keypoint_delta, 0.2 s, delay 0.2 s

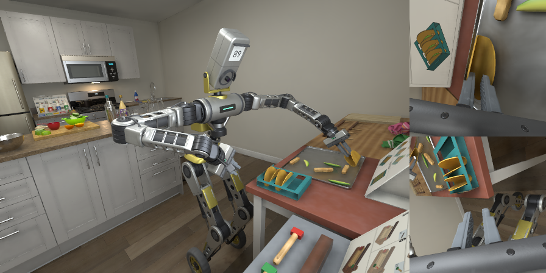R 98 350 679, 58 67 47, -52 74 -42, 17. L 726 424 925, 47 74 -48, -52 67 53, 11. Base. Camera 468, -2 29 96, 100 6 0

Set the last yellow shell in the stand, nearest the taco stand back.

L498479498496505505501499499 B500500500
